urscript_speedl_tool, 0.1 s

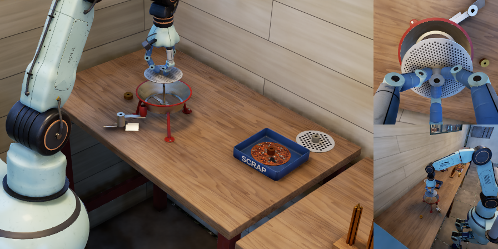R -50 907 1685, 1 100 -1, -48 1 88, 17, tips 0 -14 146, 15 9 145, -15 9 146. Base. Camera 1102, 1 55 84, 100 -2 0

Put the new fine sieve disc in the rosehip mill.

speedl(in_tool([0.002, -0.001, 0.032, 0.00, 0.00, 0.00]), a=5)
rq_move(252)
set_thumb([0.000, 0.000, 0.000])
set_index([0.000, 0.000, 0.000])
set_middle([0.000, 0.000, 0.000])
set_base([0.000, 0.000, 0.00])
